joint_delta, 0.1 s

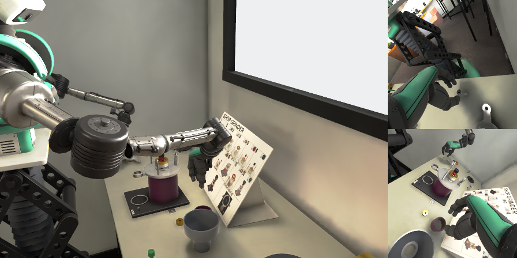R joints 59 51 -70 79 107 -66 -74, 483 -209 172, 0 0 -100, 1 100 0, 30, tips 15 24 124, 24 69 125, 6 69 125, -10 40 66, -22 39 59. L joints 20 59 -43 93 88 -96 -130, 284 323 74, 0 0 -100, 87 49 0, 28, tips 15 -25 124, 24 -68 125, 6 -68 125, -9 -40 66, -22 -39 60. Torso joints 370. Base. Camera 172 -972 651, 34 87 -35, 93 -37 -2

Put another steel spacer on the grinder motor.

R500500500500500500500499t500500500i500500500m500499500r500500500l500500499 L499477489466484509482500t500500500i500501500m500500500r500500500l500500500 B500500500
